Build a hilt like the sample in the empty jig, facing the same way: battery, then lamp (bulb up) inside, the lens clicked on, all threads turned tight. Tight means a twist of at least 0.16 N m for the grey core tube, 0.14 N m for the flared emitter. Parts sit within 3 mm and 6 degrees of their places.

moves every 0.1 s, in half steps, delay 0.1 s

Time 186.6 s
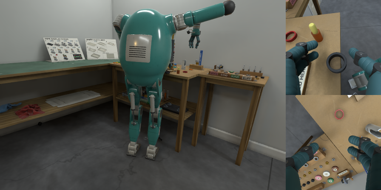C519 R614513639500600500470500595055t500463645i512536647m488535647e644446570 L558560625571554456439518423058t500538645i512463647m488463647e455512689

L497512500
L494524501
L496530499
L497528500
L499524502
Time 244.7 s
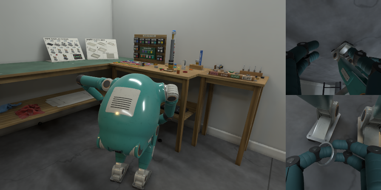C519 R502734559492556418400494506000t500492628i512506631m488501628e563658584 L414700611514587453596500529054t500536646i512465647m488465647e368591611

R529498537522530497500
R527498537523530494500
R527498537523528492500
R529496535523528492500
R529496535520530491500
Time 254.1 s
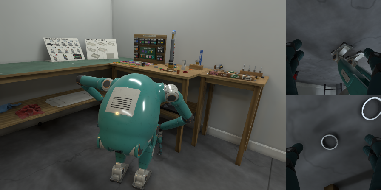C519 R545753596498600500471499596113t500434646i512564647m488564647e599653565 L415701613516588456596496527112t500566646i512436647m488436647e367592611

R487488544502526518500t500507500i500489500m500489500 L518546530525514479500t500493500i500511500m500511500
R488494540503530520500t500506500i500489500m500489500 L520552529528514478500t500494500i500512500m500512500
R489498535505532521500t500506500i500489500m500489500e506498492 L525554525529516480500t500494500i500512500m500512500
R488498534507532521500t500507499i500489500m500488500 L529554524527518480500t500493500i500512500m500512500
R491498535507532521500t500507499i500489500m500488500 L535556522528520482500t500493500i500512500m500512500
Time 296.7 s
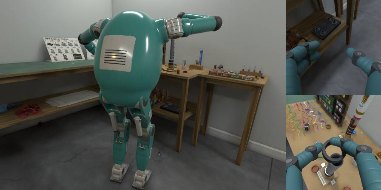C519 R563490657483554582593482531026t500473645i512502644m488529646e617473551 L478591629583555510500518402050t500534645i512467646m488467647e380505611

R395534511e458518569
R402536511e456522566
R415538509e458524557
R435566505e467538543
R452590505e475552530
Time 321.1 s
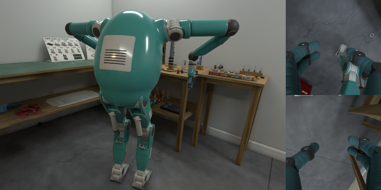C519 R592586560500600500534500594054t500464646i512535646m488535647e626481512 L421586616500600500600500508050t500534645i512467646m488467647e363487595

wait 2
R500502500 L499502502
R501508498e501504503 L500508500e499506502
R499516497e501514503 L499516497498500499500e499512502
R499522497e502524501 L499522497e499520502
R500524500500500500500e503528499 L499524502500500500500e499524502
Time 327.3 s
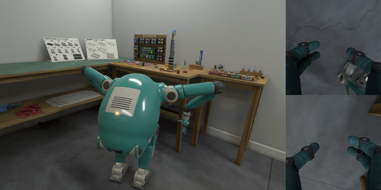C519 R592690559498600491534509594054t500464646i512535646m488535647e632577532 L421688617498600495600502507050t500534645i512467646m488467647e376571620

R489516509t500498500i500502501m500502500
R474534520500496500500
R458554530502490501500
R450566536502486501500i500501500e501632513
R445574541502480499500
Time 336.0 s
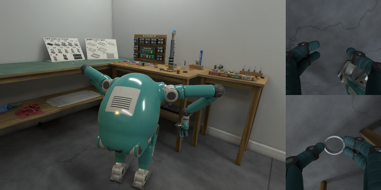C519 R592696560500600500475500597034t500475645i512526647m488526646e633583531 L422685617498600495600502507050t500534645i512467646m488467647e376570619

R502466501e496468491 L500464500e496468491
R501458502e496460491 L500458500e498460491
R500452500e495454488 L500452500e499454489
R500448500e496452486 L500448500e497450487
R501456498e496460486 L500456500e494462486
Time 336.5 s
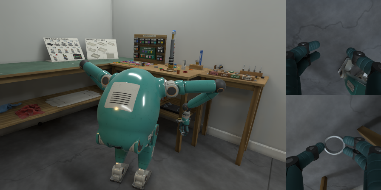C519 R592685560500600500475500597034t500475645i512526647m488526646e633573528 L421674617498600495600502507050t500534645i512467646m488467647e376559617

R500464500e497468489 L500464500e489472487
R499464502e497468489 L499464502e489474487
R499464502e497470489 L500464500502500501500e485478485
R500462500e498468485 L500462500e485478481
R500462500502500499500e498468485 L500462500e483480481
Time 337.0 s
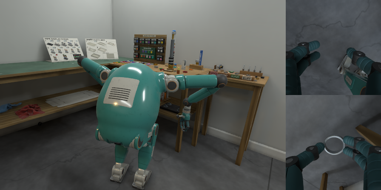C519 R592674560500600500475500597034t500475645i512526647m488526646e632564525 L422664617498600496600502507050t500534645i512467646m488467647e374551613

R500460500e497466487 L501460502e486476482
R500464500e497470487 L500464500e485480481
R500462500e497470487 L500462500e486478482
R500464500e497472489 L500464500e486480482
R500468500e496474491 L500468500e488484484
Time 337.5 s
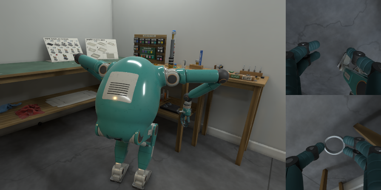C519 R592664560501600501475499597034t500475645i512526647m488526646e631555521 L422653617498600496600502507050t500534645i512467646m488467647e370545608

R499470502e498474491 L500470500e489482487
R500472500e498476491 L500472500e489484488
R500468500e497474489 L500468500e489484487
R500460500e497468489 L502460501e490478485
R500462500e496468491 L500462500e491474487
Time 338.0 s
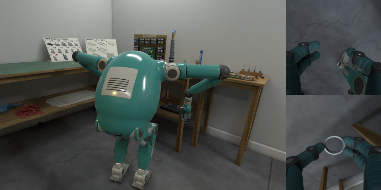C519 R592655560500600501475499597034t500475645i512526647m488526646e630548519 L422644617498600496600502507050t500534645i512467646m488467647e367540605

R500464500e496470491 L500464500e493476488
R500466500e496472491 L499464502e491478487
R500462500e496468491 L500462500e492476485
R502462501e498468491 L500462500e493476490
R500462500e498466493 L501464498e494474490
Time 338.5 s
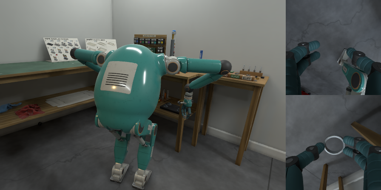C519 R592645560501600501475499597034t500475645i512526647m488526646e629540516 L422634617498600496600502507050t500534645i512467646m488467647e365534601

R500464500e498470493 L500466500e494478492
R499464502e498470493 L500464500e496474491
R500468500e498474493 L500466500e496476493
R500466500e498470493 L502466501e498474493
R500460500e498466493 L500460500e496470493
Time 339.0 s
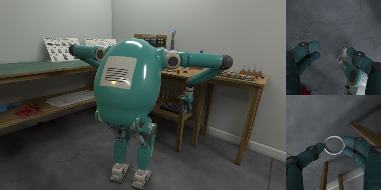C519 R592636560500600501475499597034t500475645i512526647m488526646e629531514 L422625617498600496600502507050t500534645i512467646m488467647e364527599

R500462500e498468493 L500462500e496470493
R500464500e498470493 L500464500498500499500e498472493
R499460502e498466493 L501460502e496470493
R500456500e498462493 L500456500e496466491
R500456500e498462493 L500456500e496466491
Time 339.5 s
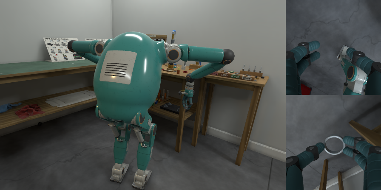C519 R592625560501600501475499597034t500475645i512526647m488526646e628523512 L422614617499600495600502507050t500534645i512467646m488467647e363519597

R500454500e498462493 L500454500e496466491
R500460500e498466493 L502460501e496470493
R500464500e498470493 L500464500e496474493
R500468500e498474493 L499468502e496476491
R500460500e496468491 L500460500e496470491
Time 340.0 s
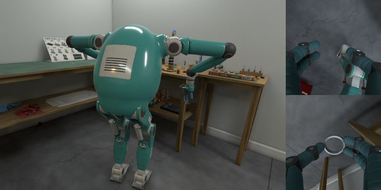C519 R592614560501600501475499597034t500475645i512526647m488526646e628513510 L422603617498600495600502507050t500534645i512467646m488467647e362511595

R500454500e496462491 L500454500e497468489
R500454500e495462488 L501454498e496470486
R500458500e495468488 L501458498e496476486
R500464500e495474488 L500464500e497480487
R499472498498500501500e493480490 L501472498e499486487
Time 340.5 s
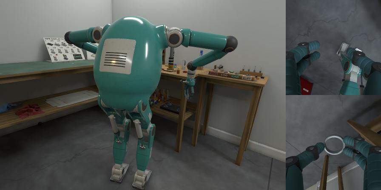C519 R592603560501600501475499597034t500475645i512526647m488526646e626504508 L422592617498600495600502507050t500534645i512467646m488467647e361503592

R499478498e493486490 L500476500e499488487
R499486498e494492492 L499486498e500494492
R499492498e498498493 L499494498e499498496
R501496498 L501496498500500500500
R500498500
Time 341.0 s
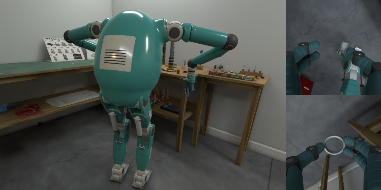C519 R592599560500600500475500597034t500475645i512526647m488526646e625501505 L421588617498600495600502507050t500534645i512467646m488467647e361501589

L500498500500500500500
L499498502
hold
R501494502 L501494502
R503480505e496492491 L501480504e500490494
R502460509502500499500e491484481 L502458507502500499500e498480485
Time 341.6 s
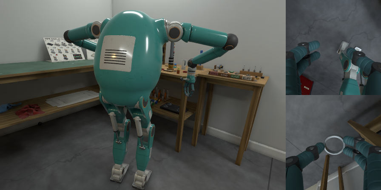C519 R592598560500600500475500597034t500475645i512526647m488526646e625501505 L422588617498600495600502507050t500534645i512467646m488467647e361501589

R502444509504500499500e487476473 L502444507504500499500e498472479
R499448502e485478473 L502448501e500474479
R501456498e482484474 L500454500e504478480
R497472495498500499500e479496478 L499470496498500501500e505488481
R494494490496500501500e483510485 L496494491495500503500e506500487
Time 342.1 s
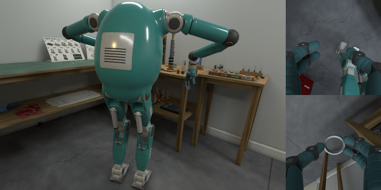C519 R593585561500600502475498597034t500475645i512526647m488526646e622495499 L422574618499600497600501507050t500534645i512467646m488467647e361494585

R496506491496500501500e491514493 L498508491
hold
R501496502
hold
hold
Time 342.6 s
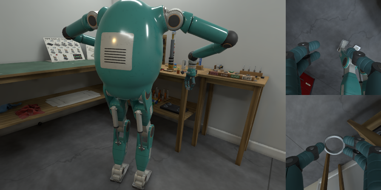C519 R592585560500600500475500597034t500475645i512526647m488526646e620497497 L422575616498600495600503507050t500534645i512467646m488467647e362495583

R489488509500498500500 L504484501501498498500
R469476520500496500500 L513466499501494498500
R449460533500488500500 L521448500502484499500
R432448541500478500500 L527436499502474499500
R424442547500468500500 L532428499504470499500
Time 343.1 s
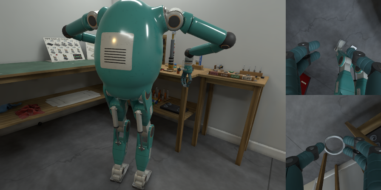C519 R584579565500600500469500595034t500475645i512526647m488526646e619499501 L425567616499600496599502515050t500534645i512467646m488467647e362492584

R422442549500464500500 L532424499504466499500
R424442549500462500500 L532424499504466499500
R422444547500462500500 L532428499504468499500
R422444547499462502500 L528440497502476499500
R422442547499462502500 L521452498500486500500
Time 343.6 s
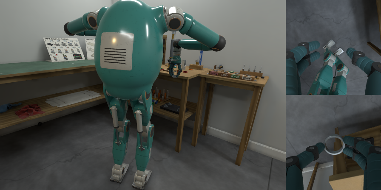C519 R563564577500600500439500579034t500475645i512526647m488526646e615504521 L433548616500600500590500543050t500534645i512467646m488467647e364488588

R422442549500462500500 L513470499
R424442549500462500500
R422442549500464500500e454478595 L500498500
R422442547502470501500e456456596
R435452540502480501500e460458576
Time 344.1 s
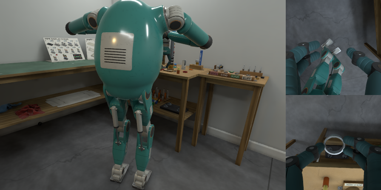C519 R542549590500600500416500554034t500475645i512526646m488526646e605502546 L435542615500600500588500547050t500534645i512467646m488467647e365487591

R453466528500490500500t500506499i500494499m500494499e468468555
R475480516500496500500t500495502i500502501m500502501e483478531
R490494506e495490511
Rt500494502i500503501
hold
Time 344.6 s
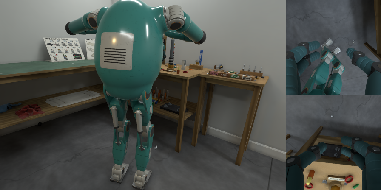C519 R533543595500600500412500548028t500477645i512522646m488522646e598495559 L435543615500600500588500547050t500534645i512467646m488467647e365487591

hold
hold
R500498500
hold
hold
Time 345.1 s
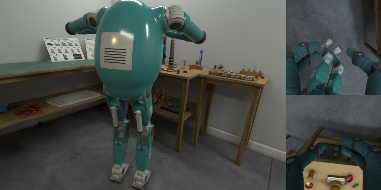C519 R533543595500600500412500548030t500476645i512523646m488523646e598495559 L435543615500600500588500547050t500534645i512467646m488467647e365487591

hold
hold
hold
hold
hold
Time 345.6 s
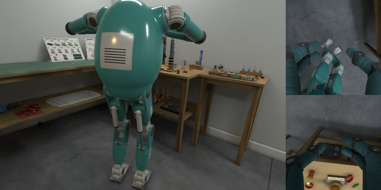C519 R533542595500600500412500548030t500476645i512523646m488523646e598495559 L435543615500600500588500547050t500534645i512467646m488467647e365487591

R518510488500502500500 L492514500
R540520476500506500500 L483534501500496500500
R562530464500516500500 L473556501500492500500
R577536455500526500500 L466570503500488500500
R583538451500534500500 L460580503500484500500
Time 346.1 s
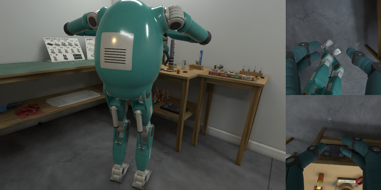C519 R543547589500600500417500555030t500476645i512523646m488523646e604496551 L431551616500600500586500550050t500534645i512467646m488467647e363488588

R581538450500536500500 L460582501502484501500
R580538452500538500500 L465582500502484501500
R580540452500538500500 L470576502500486500500
R580538454500536500500 L483558501500490500500
R582538453498536499500 L492540500
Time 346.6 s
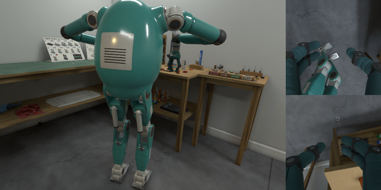C519 R565558576500600500440500580030t500476645i512523646m488523646e617494526 L422572616500600499579500562050t500534645i512467646m488467647e360494581

R582540453498538499500 L498520499
R580542452500538500500 L500508500
R578544453500534500500
R573548456501528498500
R555548468501518498500
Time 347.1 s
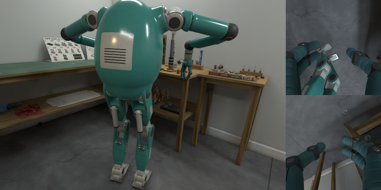C519 R586569564500600500469500595030t500476645i512523646m488523646e622487504 L421576616500600500578500563050t500534645i512467646m488467647e361497580

R533540480500508500500
R513524491
R502508499
hold
hold
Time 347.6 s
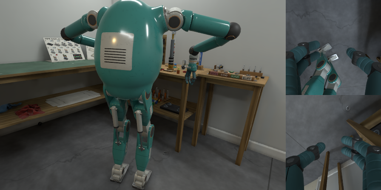C519 R592576560500600500474500597030t500476645i512523646m488523646e622487499 L421576616500600500578500563050t500534645i512467646m488467647e361497580

R500502500500502500500 L500502500
R499508498 L499508498
R499516496498500501500e505508505 L499516498498500501500e498508506
R499524496e507514510 L497524495e499514512
R499532498e509520511 L499532496e496518513
R499530502e509522511 L499532502500500500500e496518513
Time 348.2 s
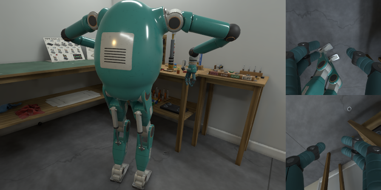C519 R592580559499600498475502597030t500476645i512523646m488523646e623489500 L421580615499600498578502563050t500534645i512467646m488467647e361499581

R500538500500500500500e509528513 L499538502e498524514
R500542500e509532513 L500542500e499528512
R502548501e507536510 L498548499e497534510
R500548500e507538510 L499548502e499536510
R499542502e507534510 L499544502e499532512
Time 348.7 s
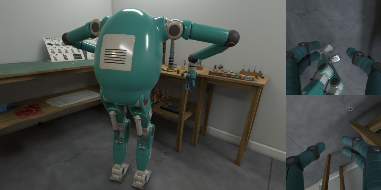C519 R592591559499600498475502597030t500476645i512523646m488523646e625497503 L421591615499600498578502562050t500534645i512467646m488467647e360506584

R501540502e507532510 L501540502e499530512
R499542502e506534510 L500542500e499532510
R502538501e504530507 L499538502e498530508
R499540502e504532507 L499542502e498532506
R500538500e504530507 L500538500502498501500e500530506
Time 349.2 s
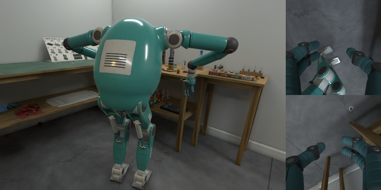C519 R592603559499600498474501597030t500476645i512523646m488523646e627506505 L421603615499600498578502562050t500534645i512467646m488467647e360515587

R501534502e502528507 L499534502e498528506
R500536500e503530505 L500536500e499530504
R500536500501500498500e503530505 L502536501e499530504
R499532502e501526504 L501530502e499528504
R500530500e501526502 L499530502e499526504
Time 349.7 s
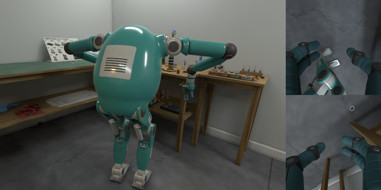C519 R592613559500600498475501597030t500476645i512523646m488523646e627515507 L421613615499600499578501563050t500534645i512467646m488467647e360524588

R500530500e501524502 L500530500e497526503
R500536500e503530503 L500536500e499530504
R502538501e501532504 L500538500e499532504
R502538501502500501500e501532502 L499538502e499532502
R500532500e501526502 L500532500e499528502
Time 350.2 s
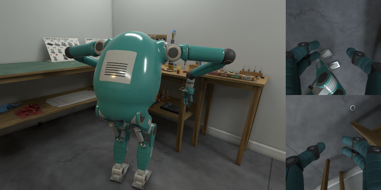C519 R592622559500600499475501597030t500476645i512523646m488523646e628523508 L421621616499600499578501563050t500534645i512467646m488467647e360532589

R500530500e501526504 L500530500501500498500e499526502
R499538502e502534507 L500538500e499534502
R499546502e502542507 L500546500e501542504
R499546502e502542507 L500548500e501542504
R500544500e502536509 L500544500e502538507
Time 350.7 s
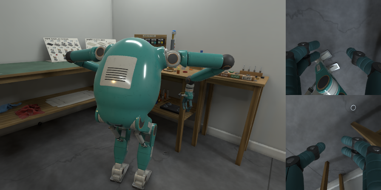C519 R592632560500600499475500597030t500476645i512523646m488523646e628531510 L421632616500600499578501563050t500534645i512467646m488467647e360540590

R501544498e502536509 L499544502e502538507
R502542501e502536509 L499542502e502536507
R500544500e504538509 L500544500e501540504
R500544500e503536511 L500544500e500538506
R500548500e503540511 L500548500e502542507
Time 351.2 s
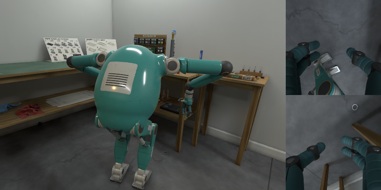C519 R592643560500600499475500597030t500476645i512523646m488523646e629541512 L421643616500600499578501563050t500534645i512467646m488467647e360551591

R502546501e504536514 L499546502e502538509
R500544500e503532518 L500544500e501536511
R499542502e503530518 L500542500e503534511
R501546502e503534518 L499546502e501538511
R500548500e505534520 L499548502502500501500e502540509
